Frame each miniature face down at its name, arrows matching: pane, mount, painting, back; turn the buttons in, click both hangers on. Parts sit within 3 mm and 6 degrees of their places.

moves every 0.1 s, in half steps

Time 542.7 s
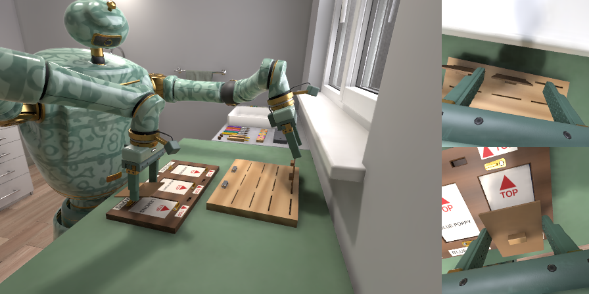C520 R453585388490600503474500403075e407507340 L554562411539591489471500404089e510533484

R496506499500500503500
R499498501
hold
hold
hold
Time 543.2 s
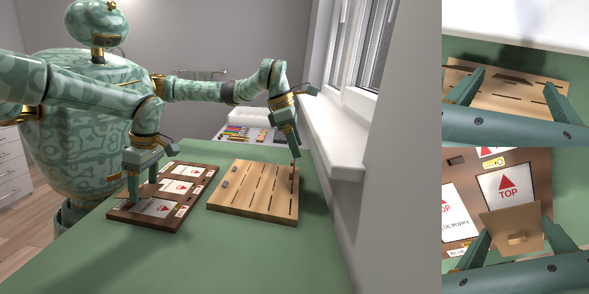C520 R453585388490599503474500403075e408507340 L554562411539591488471500404089e510533483

R515504495500500503500 L499512501497500500497
R532512491 L500526500
R543522490500500506500 L501536501
R540526490500500506500 L499536501
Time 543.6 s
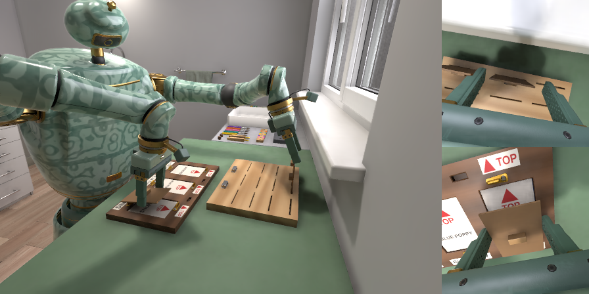C520 R459588386487599503474499403075e412510342 L554567411538591487471499404086e510536485

R524526494 L499532501
R504522498500500500500 L499526501500498500500
R497514500 L499514501
R499504501500500500509 L499504501500500500486
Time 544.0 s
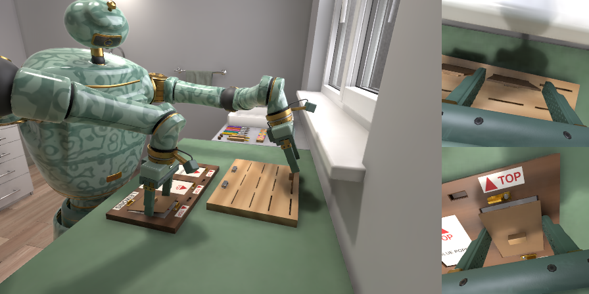C520 R462593385485599503474499403075e415514343 L554573411539591488472499404086e510539485

hold
hold
hold
R497496500 L499494501500500500496
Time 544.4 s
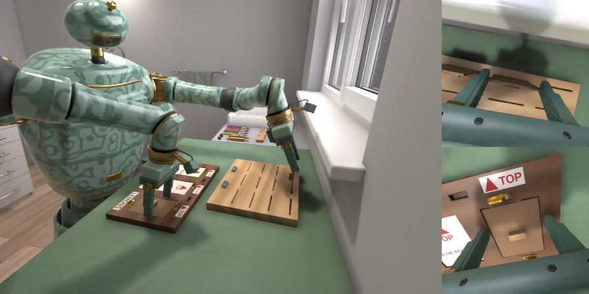C520 R462593386485599503474499403084e415514343 L554573411539591488472499404075e510539485

R497476500 L499476501
R503454503498502496505 L499454501
R528438514494502479500 L497430500
R553430525489502464500 L496414499
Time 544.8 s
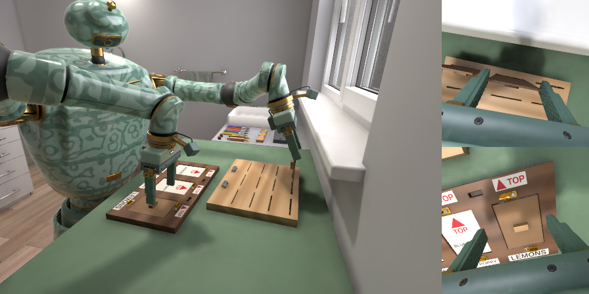C520 R466583387495600500473499404089e413509344 L554562411539591488471499404075e510534484

R569430534486502453500 L484400497500500503500
R577434536484502446503 L465400491502500510500
R580436536482502444500 L424430478506502521500
R580436536484502443500 L387466464510504531500
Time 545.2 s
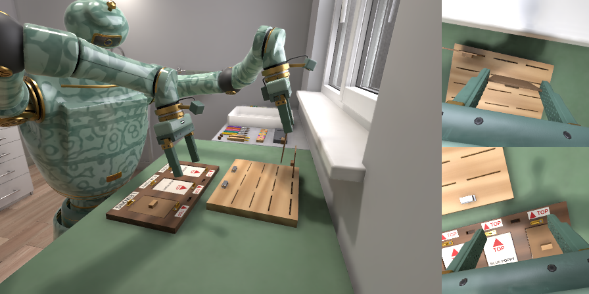C520 R483568395534593488471498404092e415499350 L542545408528595490470499404075e508521479

R579434538484502443500 L377486461512504532500
R579432538484502443500 L384488465510504531500
R576432535484502446500 L411490474507502525500
R567438533486500450500 L439494484505502518500
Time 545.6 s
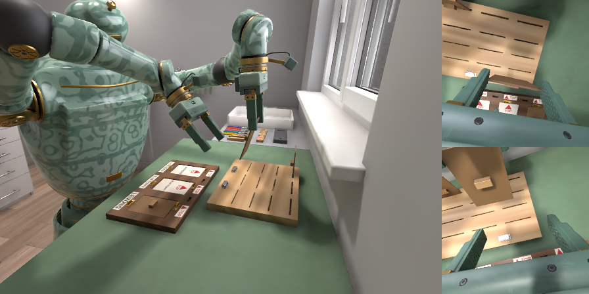C520 R500554402567571477468499405092e420493360 L521543401509600497468500405075e503513471

R550454525491500462500 L470500492
R532468518493500475500 L491500498500500503500
R516482509496500486500
hold
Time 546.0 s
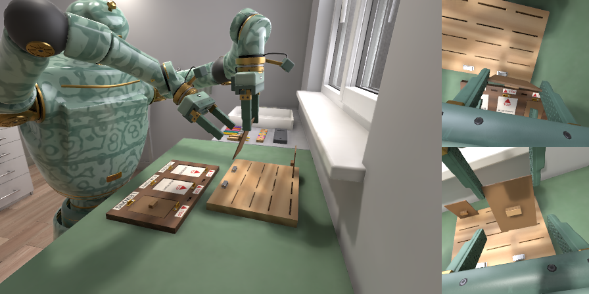C520 R506548406577558474468500405092e423492365 L518543401506600497468499405075e503512469

hold
hold
L499498501
R507500498500500500497
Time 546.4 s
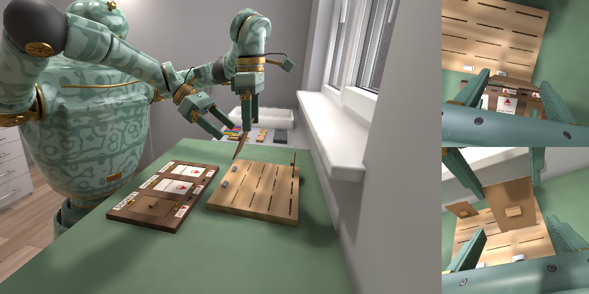C520 R506548406577558474468500405092e423492365 L518543400506600497468499405075e503512469

R519500493
R532502488499500499496
R542502486
R542500486500502497500
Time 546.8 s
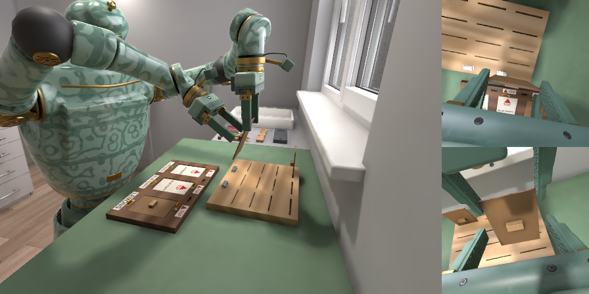C520 R513549403577558474468500405086e425495365 L518543400506600497468499405075e503512469

R533500489
R521500494
hold
R500498500499500499487
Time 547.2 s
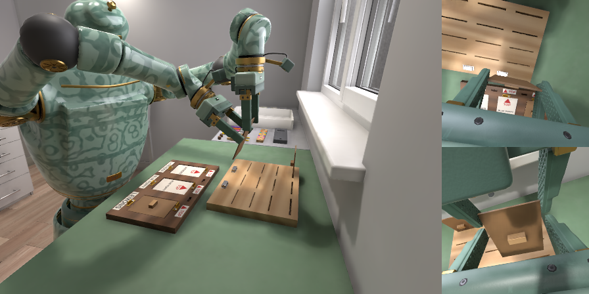C520 R518550401578557473467500406086e427498366 L518543400506600497468499405075e503512469

hold
hold
R497498500500500500497
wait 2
L500498500500500500511
R500498500
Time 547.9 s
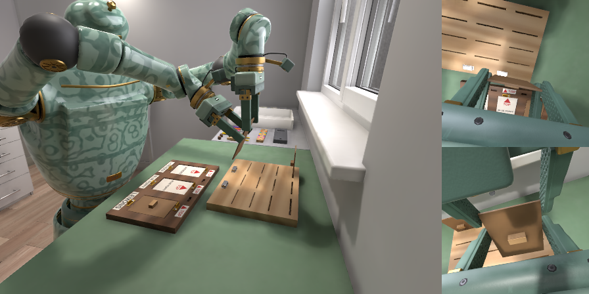C520 R518549401578557473467500406075e427498366 L518543400506600497468499405078e503512469

hold
hold
L497488503
L496470502
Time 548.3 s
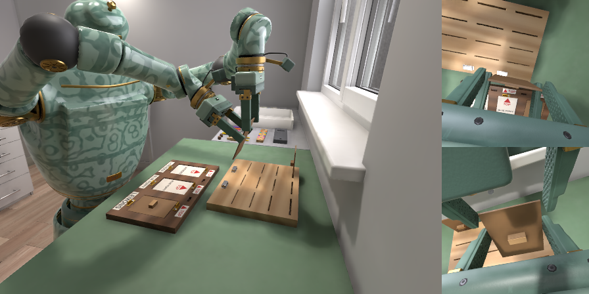C520 R518549401578557473467500406075e427498366 L518542400506600497468499405086e502512469

R489506504501498501500 L509468514500500497503
R474520509502498504500 L535480533498498490500
R454536513504500517500 L561506554496498486500
R433546518511500533500 L576530568495498485500e538544566
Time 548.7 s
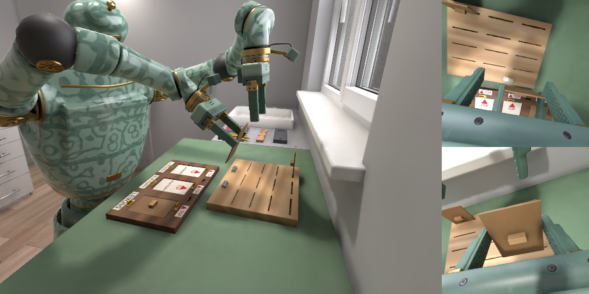C520 R513554403575562475468500405075e426498364 L526539407512599496469500405089e505510476

R418550521514498544500 L584542574495498482500e537560573
R406554521516498551500 L585544573494498479500
R399554523516498554500 L587544574494498479500
R397554526516496557500 L587546574496498480500
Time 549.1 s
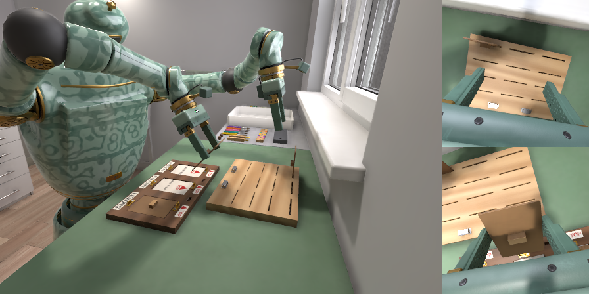C520 R493565407548586484470499405075e424497361 L545548423527596491470500405089e511524492

R398554525516496557500 L581546569495498482500
R398554525518498556500 L570544562496498483500
R402548523517498553500 L551540545498498487500
R405544523516498551500 L525538523
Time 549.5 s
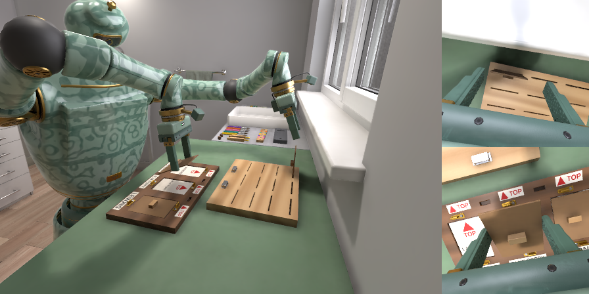C520 R472577413511599497473500404075e424501359 L560558436537592489472500404089e512534504

R426540517511498539500 L507528507500500497500
R455538511506498524500
R479530506504500514500 L497500500
R493514502 L497498500
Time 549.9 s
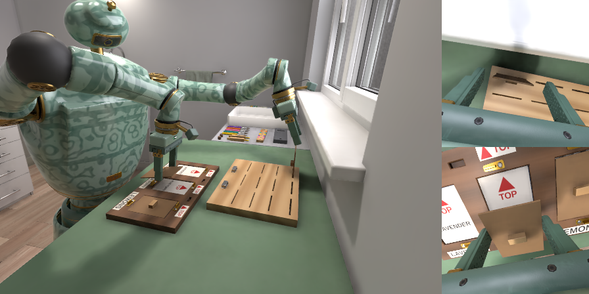C520 R461585415490600502474500403075e426506358 L561562437539592489472500404089e512536505

hold
R499498501
hold
R508502499 L500506500500500500497
R522506496501500501500 L500520500499500499497
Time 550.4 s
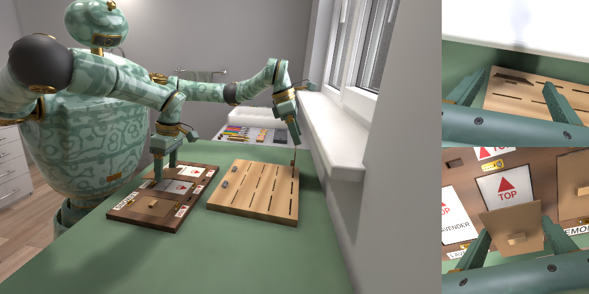C520 R461585415490599503474500404075e427507358 L561562437539592489472500404087e512537505

R534514492502498504500 L500532500
R540522490502498504500 L500536500e499528501
R531524492 L499536499
R513524498 L499532499
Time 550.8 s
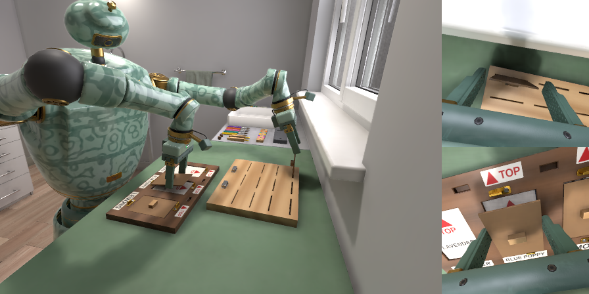C520 R469590413487599504474500403075e430512360 L561571436539591488472500404086e512542506

R500516500 L499518501
R496508502500500500500 L497508500
R499502501500500500509 L499500499500498500486
L500498500
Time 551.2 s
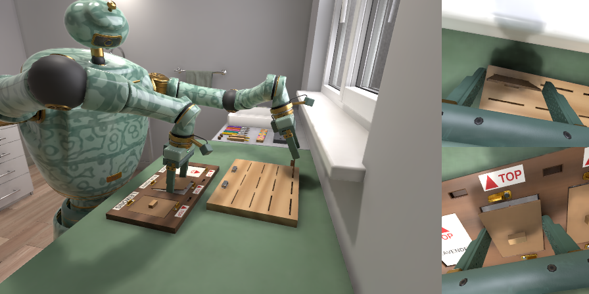C520 R469593413487599504474500403084e430514360 L561573436539591488472500404086e512544506

hold
hold
R497488500 L499488501
R497472500 L499470501500500500496
